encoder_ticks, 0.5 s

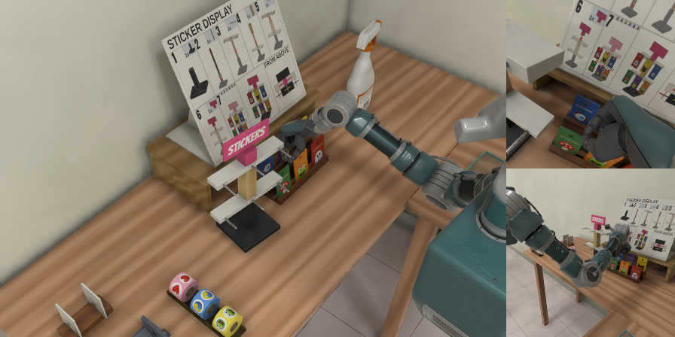R joints 35 25 -18 87 39 -76 17, 644 -159 127, -4 27 -96, 100 9 -2, 0, tips 16 39 122, 17 52 123, 6 44 72, -10 41 64, -21 39 57. Torso joints 814. Base. Camera -74 661 1209, 50 -48 -72, -70 -72 -1
2451,2335,1847,3040,2497,1188,2240,0,16,39,122,17,52,123,6,44,72,-10,41,64,-21,39,57,814,0,0,2048

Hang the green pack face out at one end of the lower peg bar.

2453,2328,1844,3027,2495,1200,2237,4,15,33,125,15,60,125,6,44,75,-10,41,66,-22,39,60,814,0,0,2048
